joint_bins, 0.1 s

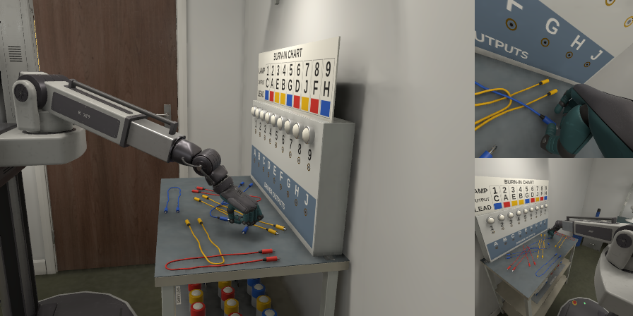R joints 34 73 128 9 -36 -5, 642 -355 20, 5 8 -100, 84 -54 0, 7, tips 18 29 104, 18 66 105, 6 36 87, -8 32 78, -18 32 70. Torso joints 700. Base. Camera 357 -1294 469, 26 94 -23, 97 -26 2

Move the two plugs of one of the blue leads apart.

128 128 128 126 129 131 20 128 128 128 128 128 128 128 128 128 128 128 128 128 128 128 128 128 128 128
